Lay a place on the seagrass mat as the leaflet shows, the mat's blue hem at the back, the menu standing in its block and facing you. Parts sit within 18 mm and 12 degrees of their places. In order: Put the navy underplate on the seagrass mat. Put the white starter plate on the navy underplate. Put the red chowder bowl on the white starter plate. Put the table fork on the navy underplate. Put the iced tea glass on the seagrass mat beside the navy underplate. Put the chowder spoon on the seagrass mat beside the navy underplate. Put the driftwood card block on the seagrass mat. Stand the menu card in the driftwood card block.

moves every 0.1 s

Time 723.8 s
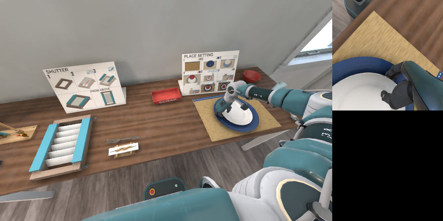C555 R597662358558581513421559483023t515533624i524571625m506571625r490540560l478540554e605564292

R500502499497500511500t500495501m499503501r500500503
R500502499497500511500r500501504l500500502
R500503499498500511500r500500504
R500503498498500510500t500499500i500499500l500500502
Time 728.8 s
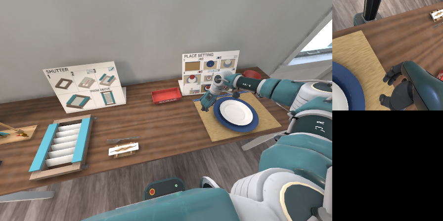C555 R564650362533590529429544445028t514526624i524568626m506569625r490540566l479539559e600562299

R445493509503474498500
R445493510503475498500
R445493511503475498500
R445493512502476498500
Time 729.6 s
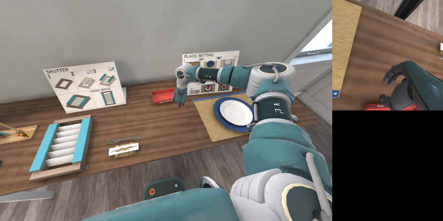C555 R520645373510586550482551416028t514525624i524568626m506568625r490540566l479539559e575562320

R461495509502483498500
R473496505502488499500
R484497503501493499500
R493498501501497500500
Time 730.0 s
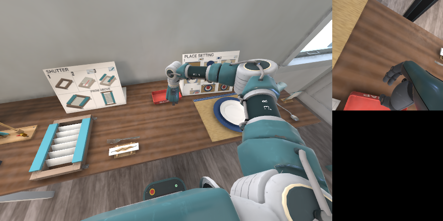C555 R510644376503585553496553415028t514525624i524568626m506568625r490540566l479539559e566562324

hold
hold
R500500498500500500500
hold
B500499500
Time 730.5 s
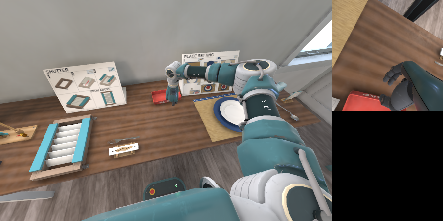C555 R510644376503585553496553416028t514525624i523568626m506568625r490540566l479539559e565562324

B500496500
B501492500
B501488500
B502484500
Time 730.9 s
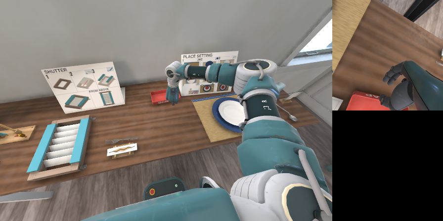C555 R510644376503585553496553416028t514525624i523568626m506568625r490540566l479539559e565562324

B502479500
R499499499 B502475500
B502471501
B503468501
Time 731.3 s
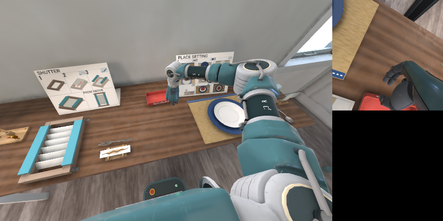C555 R510644376503585553496553415028t514525624i524568626m506568625r490540566l479539559e564562324

B503464501
B504461500
B504457500
B504454500
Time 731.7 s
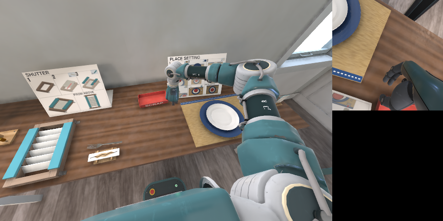C555 R510644376503585553496553416028t514525624i524568626m506568625r490540566l479539559e565562324

B504452501
B504450501
B505447501
B505444500
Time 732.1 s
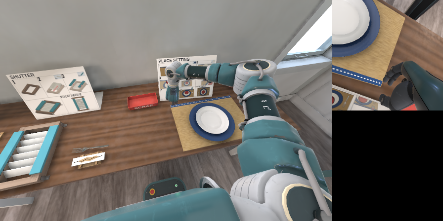C555 R510644376503585553496553416028t514525624i523568626m506568625r490540566l479539559e563562323

B505443500
B505442500
B505441501
B505439501
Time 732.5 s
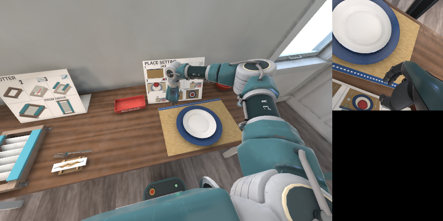C555 R510644376503585553496553415028t514525624i524568626m506568625r490540566l479539559e562562323

B505439501
B505438501
B506439501
B506439501
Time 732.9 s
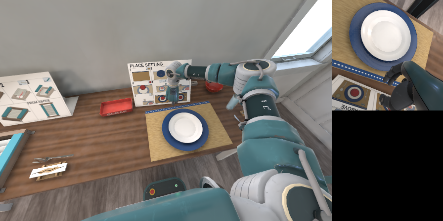C555 R510644376503585553496553416028t514525624i524568626m506568625r490540566l479539559e562562323

B505440500
B505440501
B505442501
B505443501
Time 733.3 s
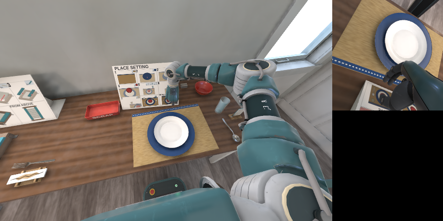C555 R510644376503585553496553416028t514525624i524568626m506568625r490540566l479539559e562562323

B505445500
B505447500
B504450500
B504452501
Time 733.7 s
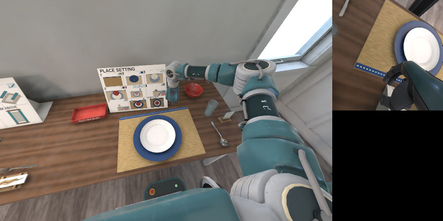C555 R510644376503585553496553415028t514525624i524568626m506568625r490540566l479539559e565562324

B504455501
B504458501
B503461500
B503465500
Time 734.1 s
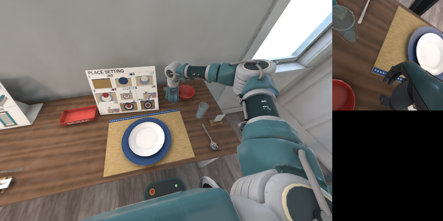C555 R510644376503585553496553415028t514525624i524568626m506568625r490540566l479539559e563562324

B503468500
B502472501
B502476501
B502480500
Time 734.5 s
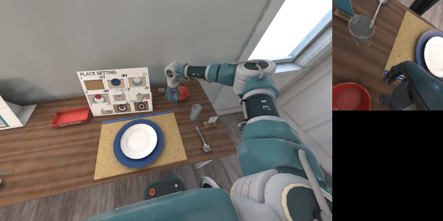C555 R509644376503585553496553415028t514525624i524568626m506568625r490540566l479539559e563562324

B502484500
B501488500
B500493500
hold
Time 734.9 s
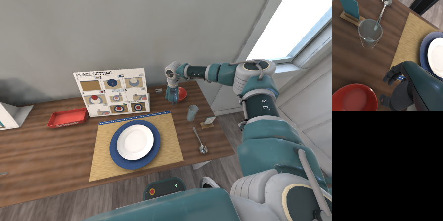C555 R509644376503585553496553415028t514525624i524568626m506568625r490540566l479539559e564562324

hold
hold
hold
hold
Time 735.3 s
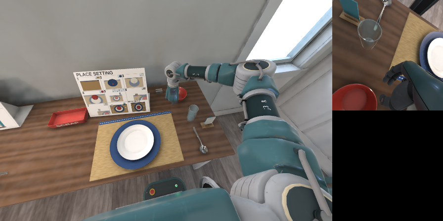C555 R510644376503585553496553416028t514525624i524568626m506568625r490540566l479539559e565562324

hold
hold
hold
R508503501500501500500
R516508504
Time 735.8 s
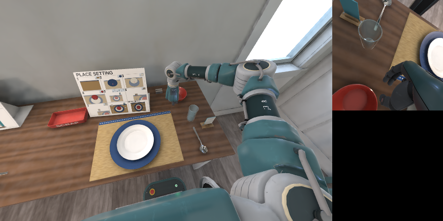C555 R511644376503585553496553416028t514525624i523568626m506568625r490540566l479539559e566563324

R518516508500501500500
R511521509
R505520508
R501515505
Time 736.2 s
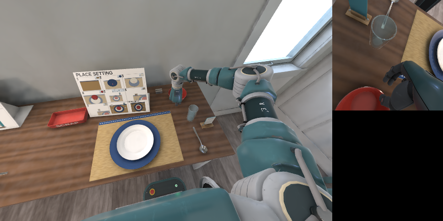C555 R516652380503585553495553415028t514525624i523568626m506568625r490540566l479539559e565567323

R499507502
hold
hold
hold
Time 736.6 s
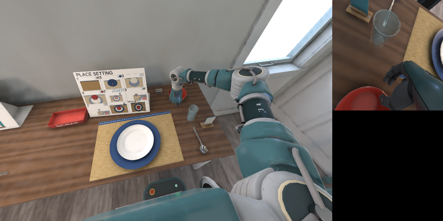C555 R516654381503585553495553415028t514525624i523568626m506568625r490540566l479539559e565568324

R500505503
R500511507500501500500
R500515509
R500514509
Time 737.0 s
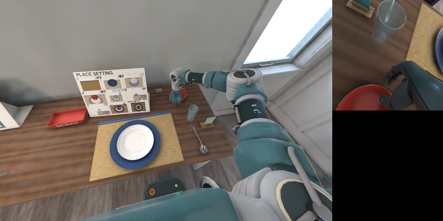C555 R517659384504585553494553415028t514525624i523568626m506568625r490540566l479539559e562571324

R501513507
R500510505
R500505502
R499501500
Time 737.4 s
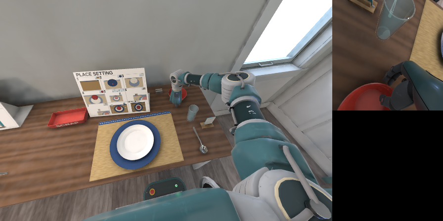C555 R517662386504585553494553415028t514525624i523568626m506568625r490540566l479539559e559574325

hold
R499499499t501502500i500497500m500497500
Rt501504500i500494500m500495500
Rm500495500
Rt500504500i500494500m500495500
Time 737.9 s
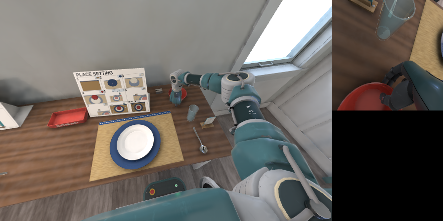C555 R517662386504585553494553415019t515529624i524563626m506564625r490540566l479539559e558574325

Rt500503500i500494500m500495500
Rt500503500i500494500m500495500
Rt500503500i500494500m500495500
Rt500504500i500498499m500495500
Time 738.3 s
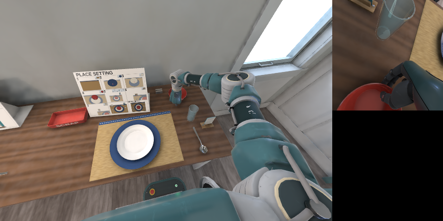C555 R517662386504585553494553415010t515533624i524557626m506558626r490540566l479539559e558574325

Rt500504500m500494500
Rt500504500m500499499
Rt500504500i500501500m500500499
Rt500504500
Rt500504500
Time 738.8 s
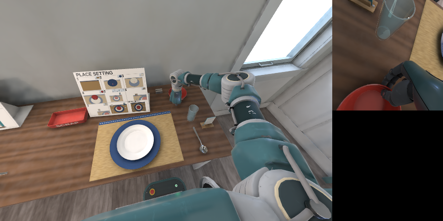C555 R517662386504585553494553416004t515538624i524557625m506556625r490540566l479539559e558574325

Rt500501500i500501500
Rt501512495i499495498m499494497r500500498l500500499
Rt502520491i498490496m499490495r500500497l500500497
Rt501515494i499493498m499492497
Rt502517493i499493498m500490496r500500497l501500497
Rt503521491i498492497m500489495r500500497
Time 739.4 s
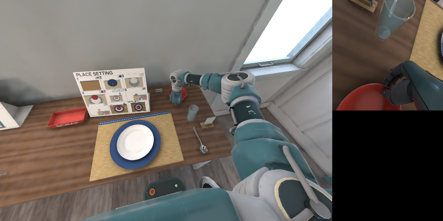C555 R517662386504585553494553415000t515541623i523554624m506555625r490540563l479540556e558574325

Rt503523489i498491496m499488493l501501498
Rt502525489i498490496m498487493r500500497l500500498
Rt503525488m499486493l500500498
R499492499m500487493r500501497l500500498
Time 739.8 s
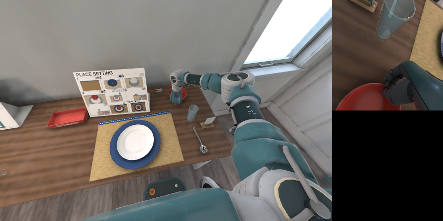C555 R517662386504585553494553415000t515541623i523554624m505555625r490540560l479540554e558574325

R499481499
R495470492500496500500t502526487i497489495m498485491r500501498l500501498
R488466480500488500500t502528486i497487494
R479469467501480500500t503531483i497486493m498483490r499501498
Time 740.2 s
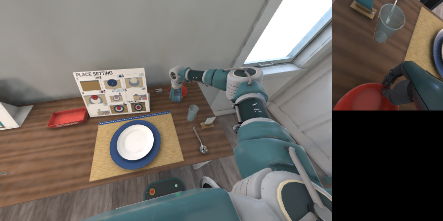C555 R515653383500585552500552415000t517541624i523554624m510556625r490541557l479541551e562568324

R473476458501474500500t503533481i497486493m495482489l500501499
R470483453500471500500t503533482r499501499
R470488452500470500500i498485493r500501499e503488500
R469492452500471500500i499484493e499491501
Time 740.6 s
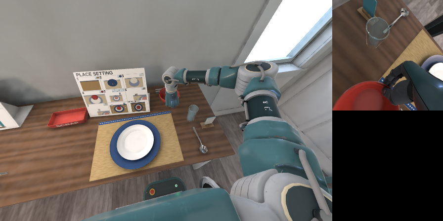C555 R503645366480585549532553421000t515542623i521555624m506555625r490542556l478542551e567562323

R468495451501471500500
R468497451501472500500
R468498451500472500500
R469498452500472500500
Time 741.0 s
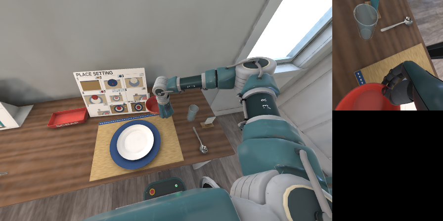C555 R490644346462585537560553440000t516541623i524554624m506555625r490543556l478542550e564561325

R469499451500472500500
R469499451500472500500
R468499451500472500500
R469501453500473500500e470499507
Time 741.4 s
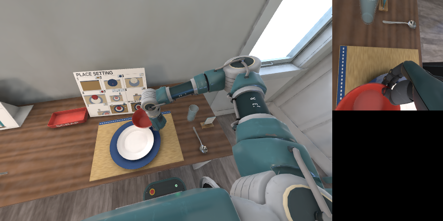C555 R477644326451585520578553467000t516541623i524554624m506555625r490543556l478542550e554562328

R471506454500474500500
R476513462500479500500
R484522474500486501500
R492525487500492501500
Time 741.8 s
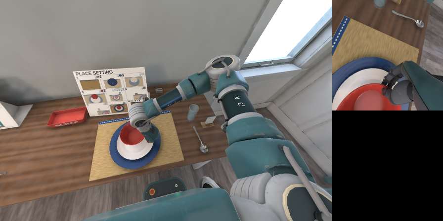C555 R468648311448585505585553492000t516541623i524554624m506555625r490543556l478542550e542564329

R497520495
R499511498
hold
hold
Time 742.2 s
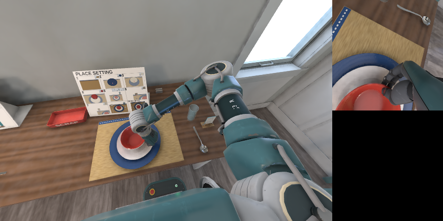C555 R467654309447585503585553494000t516541623i524554624m506555625r490543556l478542550e540567329

hold
R500500499
R501502497501500501500t503531483m499482489
R501504496
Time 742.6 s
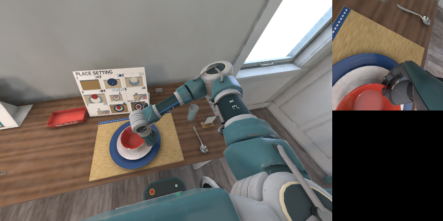C555 R467654309447585503585553494000t516541623i524554624m506555625r490543556l478542550e541568329

R500504497
R499504499
R499504499
R500504499
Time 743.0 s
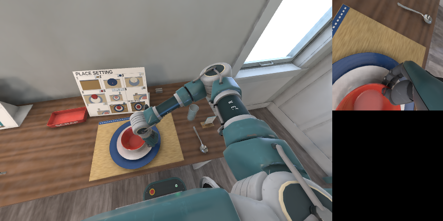C555 R467656309447585504584553495000t516541623i524554624m506555625r490543556l478542550e540569329

R500503499
R500503499
R499503499
R499503499
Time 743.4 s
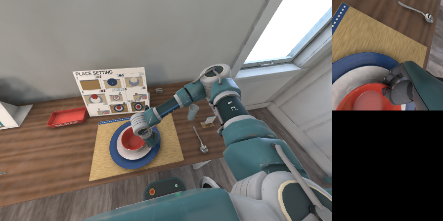C555 R467658309447585504584553495000t516542623i524554624m506555625r490543556l478542550e540570329

R499498499
hold
hold
hold
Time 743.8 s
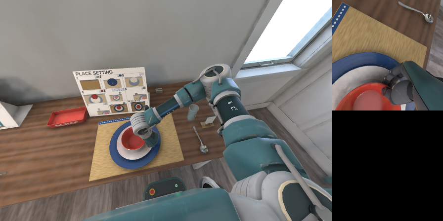C555 R467658309447585503584553495000t516542623i524554624m506555625r490543556l478542550e540570329

hold
hold
R499500499500500500500t501521491i497490496m499488494
Rt500505498i499498499m500497498
Rt500499500i500501500m500501500
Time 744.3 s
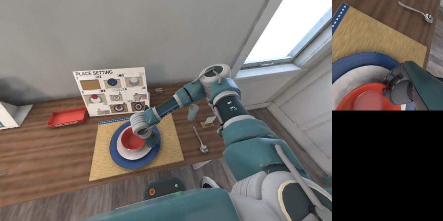C555 R467658309447585503585553495000t515540624i523554624m505554624r490543556l478542550e540570329

R500500498t500499500i501501500m501502500
Rt500499499i501502500m500503500
Rt500499499i501503500m500503500
Rt500493500i500508501m500507501r500499502l500499501
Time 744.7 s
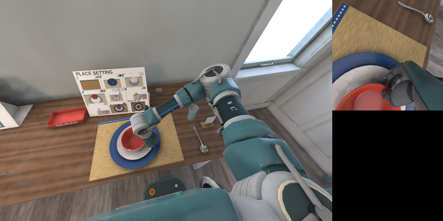C555 R467658309447585503584553495005t515537623i524557624m505558624r490543556l478542551e540570329

Rt500489501i500508501m501508501r500498506l501498505
Rt500491501r500499505l500499504
Rt500496500i500503500r500499503l501498504
Rt500499500r500500502l500499504
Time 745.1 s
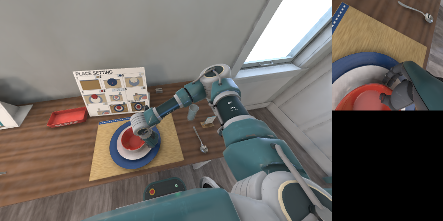C555 R467658309447585503584553495021t515528624i524565625m506565625r490541561l478539555e540570329

Rr500500502l501499504
R501497499r500500502
R506489499r500500502
R511480498500501500500r500500502l500500501
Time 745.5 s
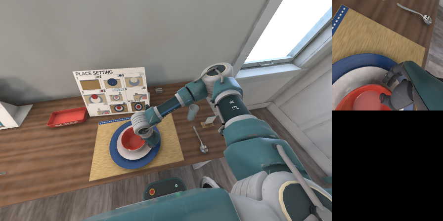C555 R469655309447585503584553495022t515528624i524565625m506565625r490541564l479539559e541569329

R513474496500503499500r500500502
R510473492498506498500r500500502
R499477487495512495500
R488482482492519493500
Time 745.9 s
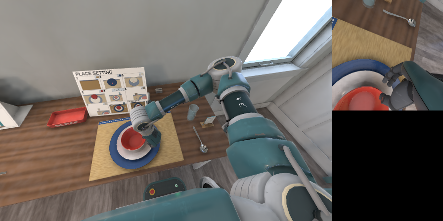C555 R471645305451587506585549482022t515528624i524565625m506565625r490541566l479539559e544564329

R480485478490523491500
R479485476489525491500
R479484475489525491500
R480484476490523491500e474500499
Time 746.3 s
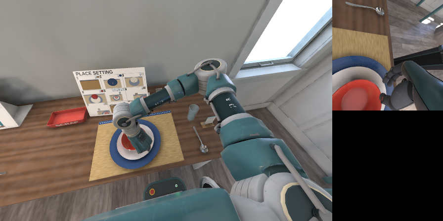C555 R464639296465594507578533447022t515528624i524565625m506565625r490541566l479539559e533565329

R482486478491519492500
R485489483493515494500
R490493489496510496500
R494496493498505498500
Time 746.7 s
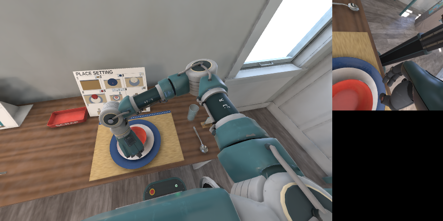C555 R459635290475597505569522431022t515528624i524565625m506565625r490541566l479539559e526565329

R498498496499502499500
R499499498
hold
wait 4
R500501499
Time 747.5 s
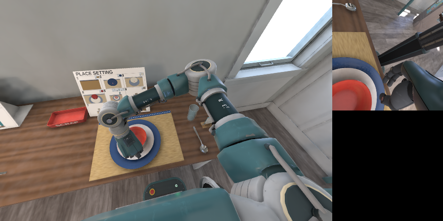C555 R459635290475597504568521430022t515528624i524565625m506565625r490541566l479539559e525565329

R500502499
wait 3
Ri500501500
Rt499494501i499508502m499495497
Rt499481503i497522503m499483482
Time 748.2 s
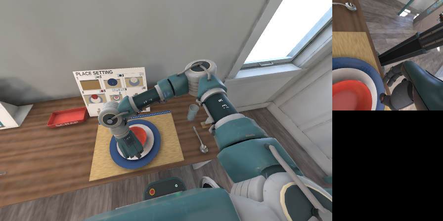C555 R459635290475597504568521430024t515527624i524567626m506564625r490541566l479539559e525566329

Rt500470501i495531500m499480465
Rt501468498i496530497m500486460
Rt501477496i495520496m501495469
Ri495509497m501499487
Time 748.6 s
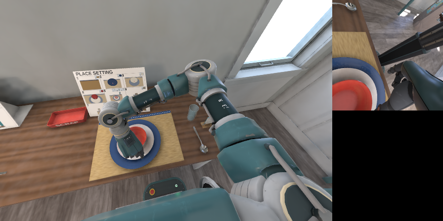C555 R459635290475597504568521430066t515492624i519603625m506544581r490541566l479539559e525566329

Ri497502499m501499494
Rm500500497
hold
hold
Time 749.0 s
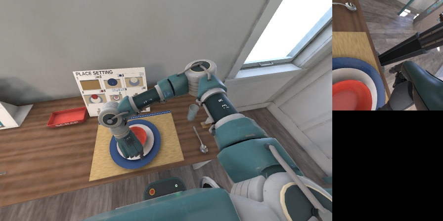C555 R459635290475597504568521430071t515488623i516605624m506543574r490541566l479539559e525566329

hold
R499499499t500508501i500497501
Rt500513501i500491501
Rt500515500i500488501
Rt500512495i500488498
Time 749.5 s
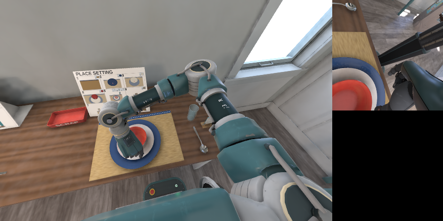C555 R459635290475597504568521430051t515502624i516593625m506543574r490541566l479539559e525566329

Rt500512489i500489491
Rt500512484i500487483
Rt501510487i501489485
Rt501511492i501490491
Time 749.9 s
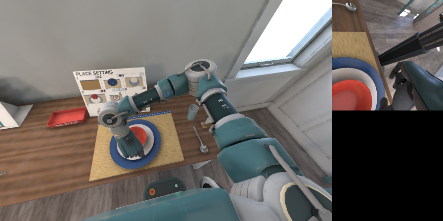C555 R459635290475597504568521430028t516517608i516577609m506543574r490541566l479539559e525566329

Rt501510497i501490497
Rt500505499i500495499
Rt500501500i501495500
Ri500496500 B500503500
